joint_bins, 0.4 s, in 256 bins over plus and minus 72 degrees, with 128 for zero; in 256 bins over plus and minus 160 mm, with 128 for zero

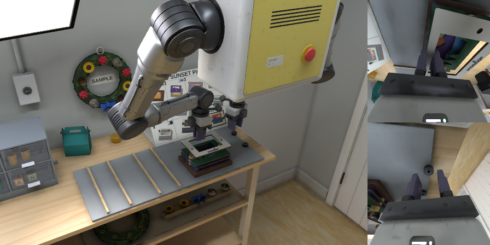R joints 23 43 -67 98 40 -71 39, 363 -243 58, 0 0 -100, 24 -97 0, 37. L joints 31 16 -82 100 32 -90 -11, 305 -11 106, 0 1 -100, -100 2 0, 13. Torso joints 724. Base. Camera -609 592 814, 74 -43 -51, -50 -87 1

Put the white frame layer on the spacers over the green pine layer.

127 127 128 125 127 130 127 101 127 128 128 125 127 130 127 0 128 128 128 128
